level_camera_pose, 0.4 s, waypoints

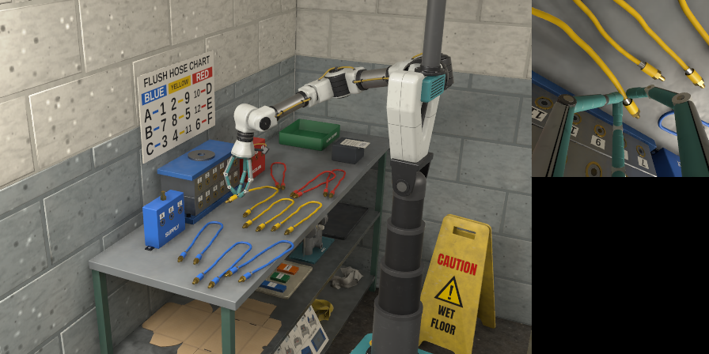R -96 963 2186, -13 99 -7, -30 -10 -95, 3, tips 0 -1 198, 12 9 198, -7 -1 196. Base. Camera 1027, 0 38 93, 100 -1 0
R476741797487599493470490405003t500500500i500500500m500500500 B500500500

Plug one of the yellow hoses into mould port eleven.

R481740807481598510423491436011t500515494i478486491m517495493
